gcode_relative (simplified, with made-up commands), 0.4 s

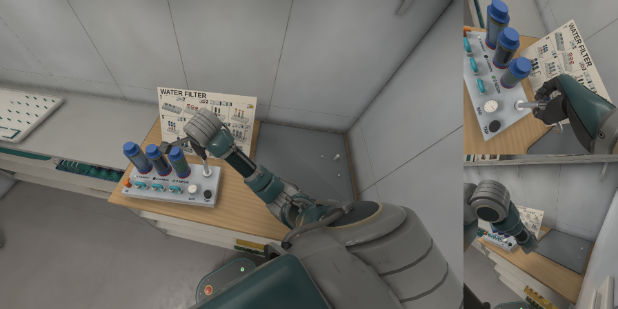R 489 -104 208, -14 -7 -99, 99 2 -14, 18, tips 14 29 124, 24 60 125, 6 65 126, -10 43 56, -22 42 51. Base. Head -27 56. Camera 117 -35 739, 50 -25 -83, -45 -89 0

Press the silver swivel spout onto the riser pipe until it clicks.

G91 G1 X-2.6 Y-1.4 Z15.0 A2.5 B-5.9 C-0.1 S27.4
M100 (thumb) 0.5 -2.6 0.1
M100 (index) -0.1 5.7 0.5
M100 (middle) 0.0 3.9 -0.8
M100 (ring) 0.3 -1.5 5.9
M100 (little) 0.0 -1.1 4.4
